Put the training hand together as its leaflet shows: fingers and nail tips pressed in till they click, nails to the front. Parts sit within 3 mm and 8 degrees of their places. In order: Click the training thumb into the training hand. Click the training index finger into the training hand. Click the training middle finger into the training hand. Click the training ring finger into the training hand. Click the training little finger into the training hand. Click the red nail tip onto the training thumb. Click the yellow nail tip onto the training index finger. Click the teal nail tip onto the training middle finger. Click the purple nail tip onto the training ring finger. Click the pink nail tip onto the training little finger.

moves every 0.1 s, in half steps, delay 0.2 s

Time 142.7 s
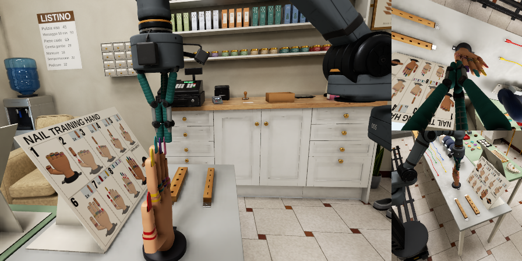C514 R486528361500600500580500440003e543439366

R500510500
R500508500
R500508500
R500508500
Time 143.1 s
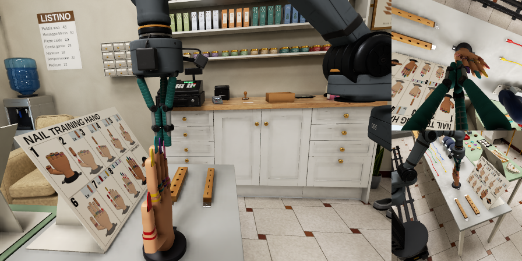C514 R486530361500600500580500440003e542440366

R500512500
R500514500
R502516499
R502518499
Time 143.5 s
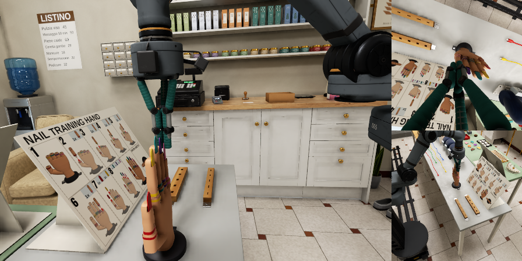C514 R486531361499600500580500440003e542440366

R500520500
R500516500
R500500500
hold
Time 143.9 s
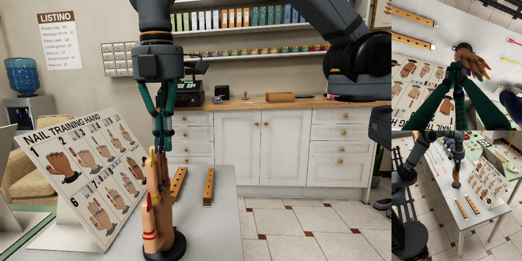C514 R486533361499600500580501440003e542441366

hold
hold
hold
hold
